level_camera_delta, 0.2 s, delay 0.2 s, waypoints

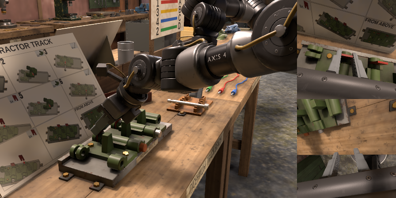R 131 262 810, -16 93 -32, 41 36 84, 36. L -119 315 702, -60 74 30, 45 0 89, 25. Base. Camera 380, 0 33 95, 100 0 0

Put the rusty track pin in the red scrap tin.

R498500499500500501500 L500484500499499500485 B500500500
